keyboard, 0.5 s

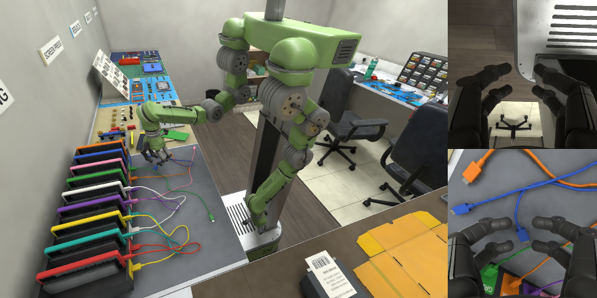R -282 647 690, -2 100 -4, 91 0 -42, 24, tips 18 -20 131, 18 20 131, -18 20 130, -18 -20 131. L 246 1033 600, 25 96 9, -35 0 94, 30, tips 18 23 147, 18 -23 147, -18 -23 147, -18 23 147. Base. Camera 1495, 3 63 78, 100 -4 0

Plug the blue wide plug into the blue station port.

R> a7 f23 q21 x1
